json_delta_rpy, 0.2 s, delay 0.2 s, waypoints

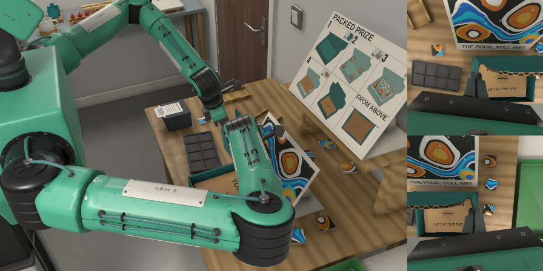R 592 -109 230, 30 4 -95, 19 -98 2, 2. L 588 151 226, 29 -3 -96, -16 -99 -2, 2. Base. Camera 231 -825 1020, 21 76 -62, 94 -33 -7

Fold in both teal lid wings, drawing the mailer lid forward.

{"right": {"position": {"x": -23.5, "y": 10.3, "z": -10.5}, "rotation": {"roll": 2.9, "pitch": -7.1, "yaw": -12.7}, "grip": 0.00}, "left": {"position": {"x": -24.1, "y": -11.8, "z": -8.4}, "rotation": {"roll": -2.7, "pitch": -6.7, "yaw": 13.2}, "grip": 0.00}, "base": {"forward": -0.4, "left": -0.5, "turn_left": 0.0}}
